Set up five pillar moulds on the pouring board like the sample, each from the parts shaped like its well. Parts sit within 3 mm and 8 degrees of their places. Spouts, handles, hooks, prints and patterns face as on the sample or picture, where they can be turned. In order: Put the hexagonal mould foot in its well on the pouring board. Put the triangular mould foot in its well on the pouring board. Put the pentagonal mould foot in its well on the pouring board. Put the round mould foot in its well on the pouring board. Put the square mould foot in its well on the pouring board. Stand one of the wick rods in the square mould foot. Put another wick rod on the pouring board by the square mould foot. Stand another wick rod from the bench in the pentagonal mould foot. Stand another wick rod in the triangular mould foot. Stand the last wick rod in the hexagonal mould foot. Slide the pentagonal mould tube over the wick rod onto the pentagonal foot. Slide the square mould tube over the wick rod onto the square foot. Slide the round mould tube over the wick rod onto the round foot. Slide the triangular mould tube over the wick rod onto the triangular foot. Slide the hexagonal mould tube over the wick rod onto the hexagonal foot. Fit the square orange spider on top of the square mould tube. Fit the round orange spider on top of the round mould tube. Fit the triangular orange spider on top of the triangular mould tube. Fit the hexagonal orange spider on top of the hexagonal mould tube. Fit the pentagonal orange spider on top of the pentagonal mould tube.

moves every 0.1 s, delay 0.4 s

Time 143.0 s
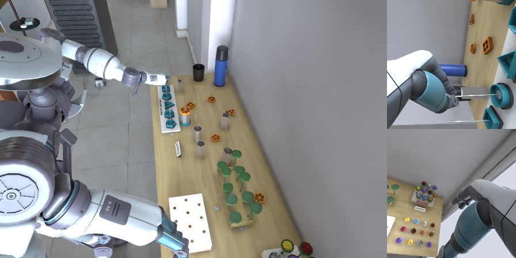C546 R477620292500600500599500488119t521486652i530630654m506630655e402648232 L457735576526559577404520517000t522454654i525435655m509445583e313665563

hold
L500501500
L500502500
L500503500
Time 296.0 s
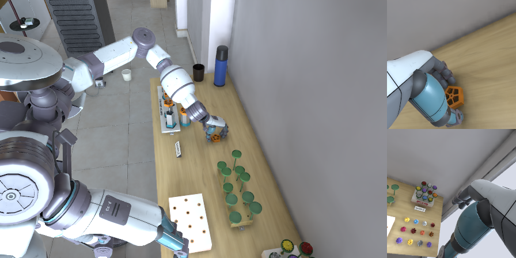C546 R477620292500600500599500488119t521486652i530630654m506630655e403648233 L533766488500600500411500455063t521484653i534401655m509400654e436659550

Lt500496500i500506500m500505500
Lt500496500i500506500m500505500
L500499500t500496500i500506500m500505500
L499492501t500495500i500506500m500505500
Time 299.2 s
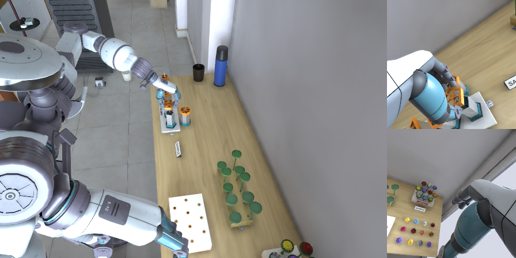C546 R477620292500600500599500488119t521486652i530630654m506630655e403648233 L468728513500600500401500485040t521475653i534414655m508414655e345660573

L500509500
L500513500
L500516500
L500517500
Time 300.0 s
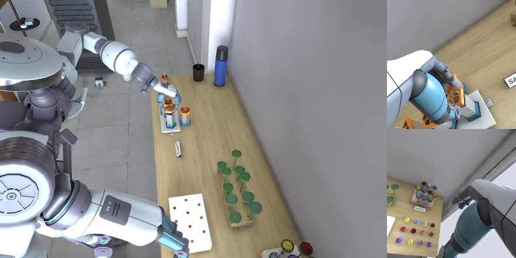C546 R477620292500600500599500488119t521486652i530630654m506630655e403648233 L468736513501600500401501485040t521475653i534414655m508414655e346660573

hold
hold
hold
Lt500493499i499504499m500503499
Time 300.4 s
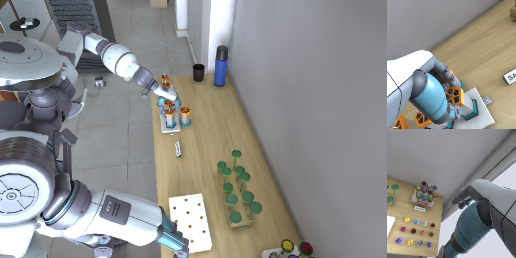C546 R477620292500600500599500488119t521486652i530630654m506630655e403648233 L468741513501600500401501485040t521475653i534414655m508414655e348660573

L500501500t499500500i500501500m500501500
Lt500501500i500499500m500499500
hold
Lt501500500i500499500m500499500
Lt500501500i500498500m500498500
Lt500505500i500494500m500494500
L500498500t500502500i500496500m500496500
L500488500t500503500i500494500m500495500
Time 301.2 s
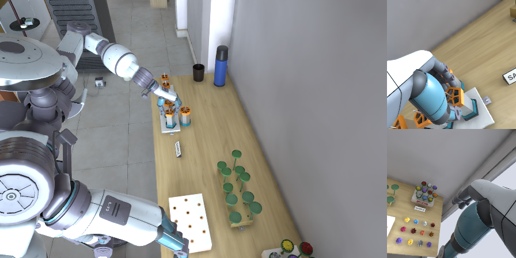C546 R477620292500600500599500488119t521486652i530630654m506630655e403648233 L468741513501600500401501485044t521477653i534413655m508413655e348660573

L500476500t500504500i500494500m500494500
L499463503t500508500i500491500m501491500
L499454507t501510500i500490500m501490500
L498451513t501510500i500490500m500490500
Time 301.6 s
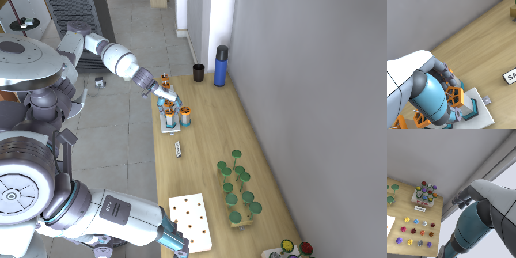C546 R477620292500600500599500488119t521486652i530630654m506630655e403648233 L468741513501600500401501485051t521480653i534408655m508408655e348660573

L497454519
L497467520t500502500e484507496
L498480517
L499492510
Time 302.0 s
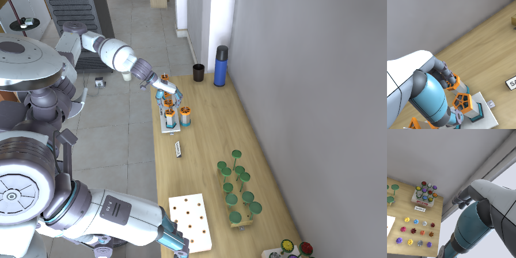C546 R477620292500600500599500488119t521486652i530630654m506630655e403648233 L468727514501600500401501485067t521487653i534399655m509399655e343660573

hold
hold
hold
L500500500
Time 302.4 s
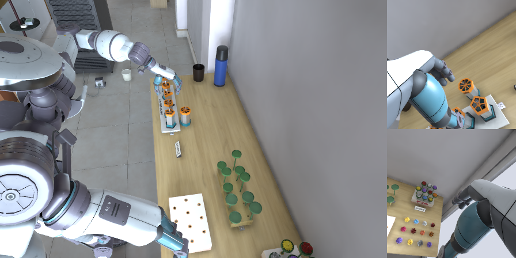C546 R477620292500600500599500488119t521486652i530630654m506630655e403648233 L467712522502600500401502485079t522492653i534393655m509392655e337662571

hold
hold
hold
hold
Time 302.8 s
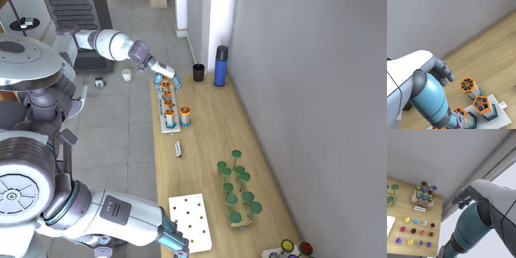C546 R477620292500600500599500488119t521486652i530630654m506630655e403648233 L467711523501600500401501485079t522492653i534393655m509392655e336662571

hold
hold
hold
hold
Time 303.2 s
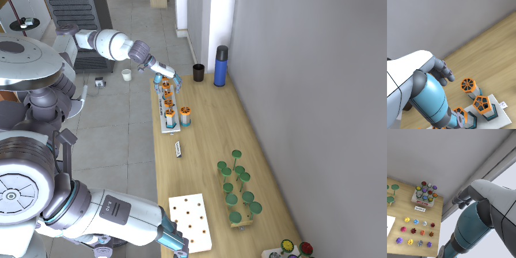C546 R477620292500600500599500488119t521486652i530630654m506630655e403648233 L466711523501600500401501485079t522492653i534393655m509392655e336662571

hold
hold
hold
hold
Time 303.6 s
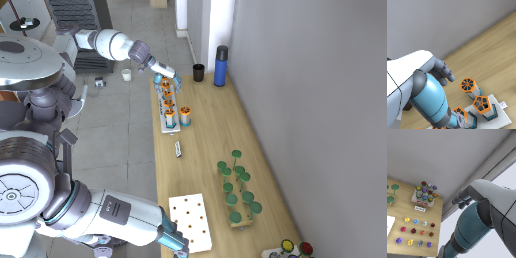C546 R477620292500600500599500488119t521486652i530630654m506630655e403648233 L466711523501600500401501485079t522492653i534393655m509392655e336662571

done
